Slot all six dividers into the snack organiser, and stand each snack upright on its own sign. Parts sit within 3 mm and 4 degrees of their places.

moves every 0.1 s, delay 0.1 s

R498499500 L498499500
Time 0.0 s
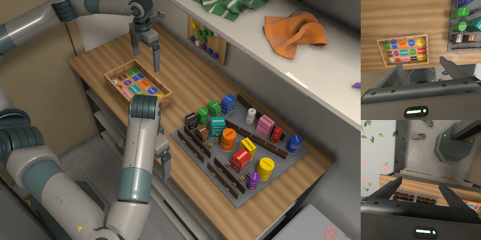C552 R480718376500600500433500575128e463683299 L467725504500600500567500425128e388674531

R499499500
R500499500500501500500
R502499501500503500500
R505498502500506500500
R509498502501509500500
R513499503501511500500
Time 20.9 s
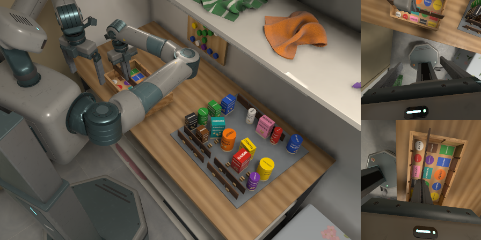C552 R441766521504600495578500563002e508703478 L413713470500600500588500453128e373650543

R500503498499499500500
R499506498
R499509498
R499509499
R499509499
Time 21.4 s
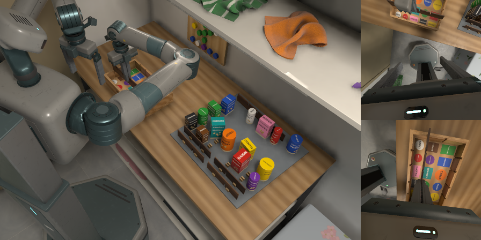C552 R441767521504600494578500563002e508705478 L413713470500600500588500453128e373650543

R499509499
R499508499
R499506500
R499504501501500500500
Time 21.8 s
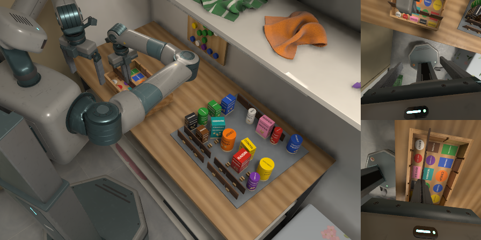C552 R440771521504600495578500563002e508707478 L413713470500600500588500453128e373650543

R498503502501500501500
R498504501502500502500
R499505500503500502500
R500506499504500503500
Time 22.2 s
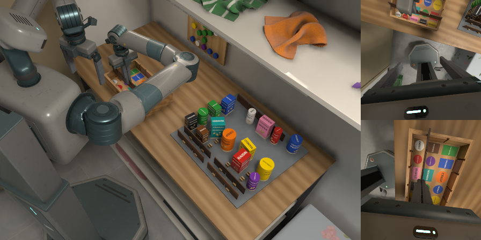C552 R440772522503600495578500563002e508708477 L413713470500600500588500453128e373650543

R500508498504500503500
R500511498
R501514498
R501515498
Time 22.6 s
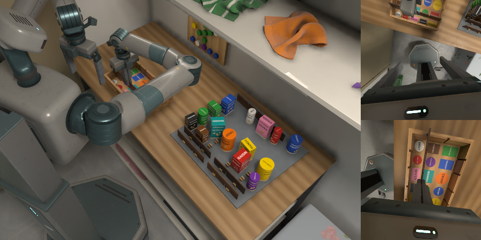C552 R440775522500600500578500563002e510710475 L413713470500600500588500453128e373650543

R500516498
R500515499
R499513499
R500510499
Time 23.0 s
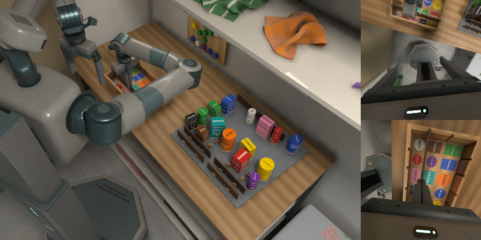C552 R440780521500600500578500563002e510714474 L413713470500600500588500453128e373650543

R500508499
R500505499
hold
hold
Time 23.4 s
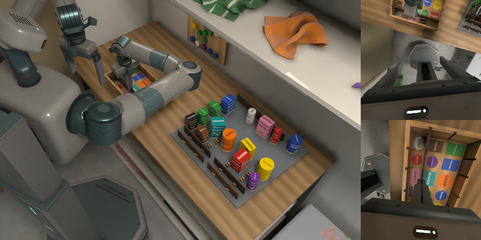C552 R440784521500600500578500563002e510716473 L413713470500600500588500453128e373650543

hold
R499499499500500500511
hold
hold
hold
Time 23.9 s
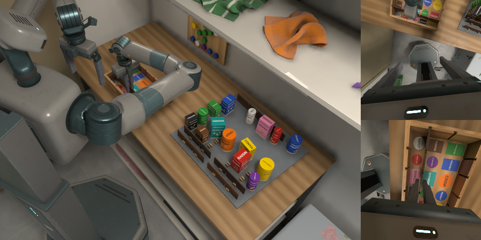C552 R440784521500600500578500563013e510716473 L413713470500600500588500453128e373650543

R500492499
R500478499
R501466499500501500500
R503461498500503500500
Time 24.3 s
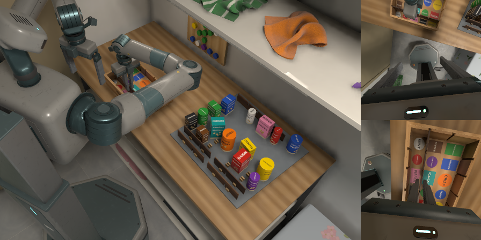C552 R440782521500600500578500563013e510714473 L413713470500600500588500453128e373650543

R511467497500507500500
R522478494500513500500
R531488491500518500500
R537494489500521500500
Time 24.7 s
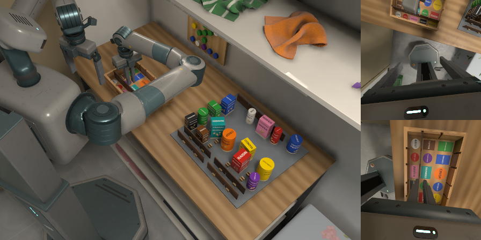C552 R445771520500600500583500555013e513708472 L413713470500600500588500453128e373650543

R539496488500523500500
R540496489499524500500
R540496489499524500500
R540496489499524499500
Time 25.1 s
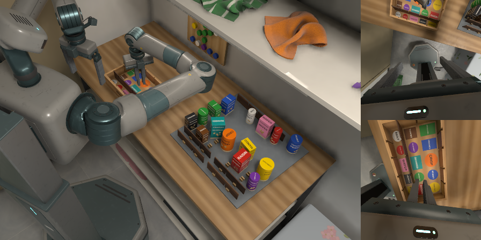C552 R458769516499600500595501531013e522708464 L414713470500600500588500453128e373650543

R540496489500524499500
R540496489500523499500
R540496489500523500500
R540496488500523500500
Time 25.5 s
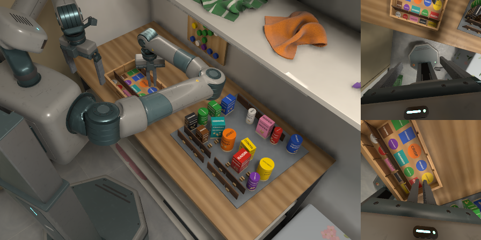C552 R472768513500600500600500504013e530707454 L414713470500600500588500453128e373650543

R540496489500524500500e519495471
R540496489500524499500
R540496489500524499500
R539496489500524499500
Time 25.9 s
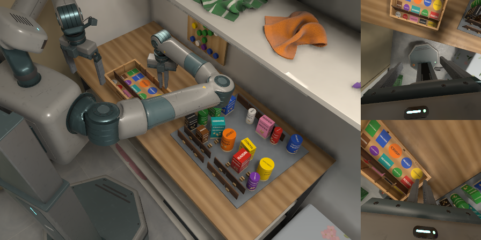C552 R484767509499600500598501480013e537706444 L414713470500600500588500453128e373650543

R539495489500524500500
R539496489500523500500
R540496489500523500500
R540496489500523500500
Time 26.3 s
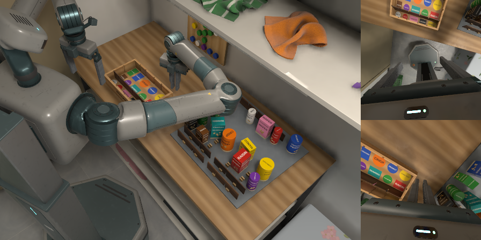C552 R497766506499600500589501453013e542705434 L414713470500600500588500453128e373650543

R540495489500524499500
R539496489500524499500
R539496489500524499500
R539496489500524500500
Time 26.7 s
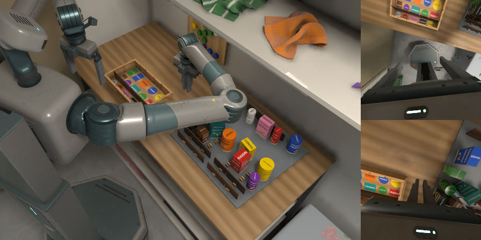C552 R513765501500600500570500429013e545704424 L414713470500600500588500453128e373650543

R540495489500524500500
R539495489500523500500e506493480
R539496489500523499500
R539496489500523499500
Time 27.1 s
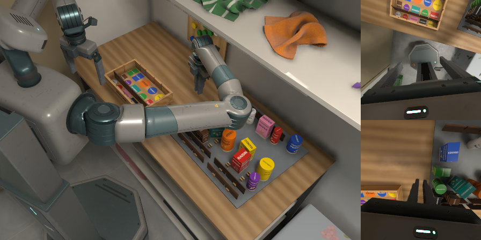C552 R525764498499600500551501414013e548703416 L414713470500600500588500453128e373650543

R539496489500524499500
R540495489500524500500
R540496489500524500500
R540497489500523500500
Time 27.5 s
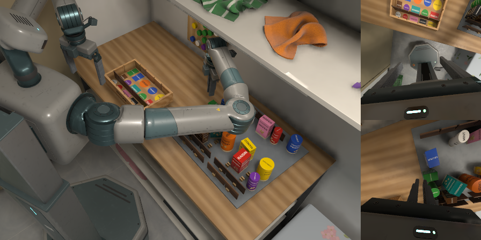C552 R538763495499600500525500403013e549701410 L414713470500600500588500453128e373650543

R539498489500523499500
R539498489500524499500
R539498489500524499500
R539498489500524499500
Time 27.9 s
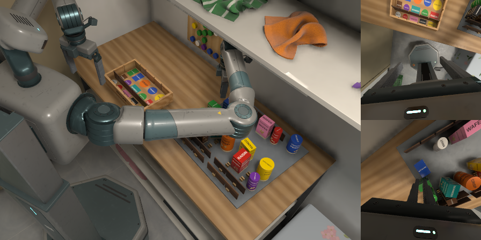C552 R554763490499600500494500400013e550700406 L414713470500600500588500453128e373650543

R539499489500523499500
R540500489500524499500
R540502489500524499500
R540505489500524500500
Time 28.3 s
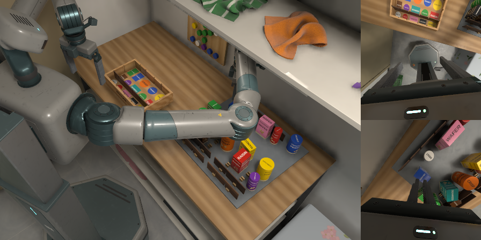C552 R567763487500600500467500406013e550700403 L414713470500600500588500453128e373650543

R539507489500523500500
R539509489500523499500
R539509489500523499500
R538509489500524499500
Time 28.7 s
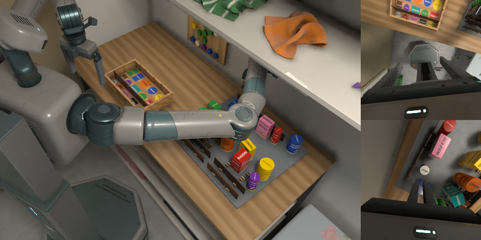C552 R579765483499600500445500416013e550701403 L414713470500600500588500453128e373650543

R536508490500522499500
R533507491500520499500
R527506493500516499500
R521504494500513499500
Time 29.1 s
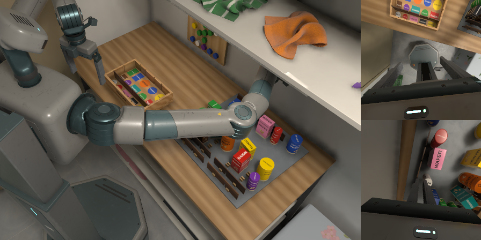C552 R592769480499600500426500433013e550702406 L414713470500600500588500453128e373650543

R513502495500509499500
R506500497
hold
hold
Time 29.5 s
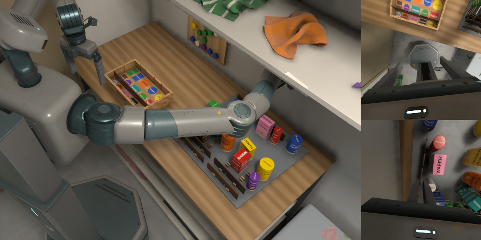C552 R598770478500600500418500443013e549702408 L414713470500600500588500453128e373650543

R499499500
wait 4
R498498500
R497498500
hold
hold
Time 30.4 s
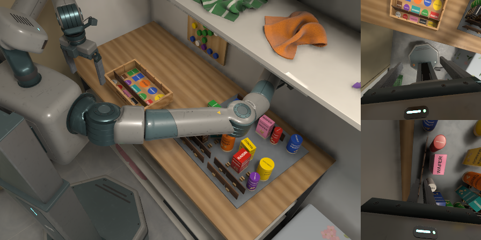C552 R598770478500600500418500443013e549702408 L414713470500600500588500453128e373650543

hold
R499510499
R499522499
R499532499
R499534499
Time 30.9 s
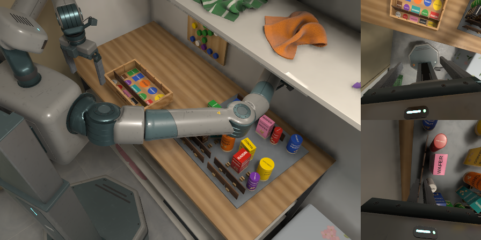C552 R598773478500600500418500443013e549703408 L414713470500600500588500453128e373650543

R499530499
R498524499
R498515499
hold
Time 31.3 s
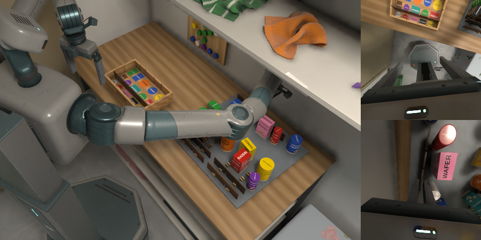C552 R598784478500600500418500443013e548708409 L414713470500600500588500453128e373650543

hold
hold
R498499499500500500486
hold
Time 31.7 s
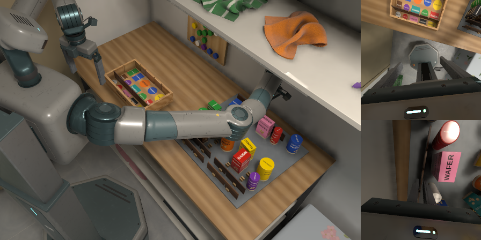C552 R598786478500600500418500443013e548709409 L414713470500600500588500453128e373650543

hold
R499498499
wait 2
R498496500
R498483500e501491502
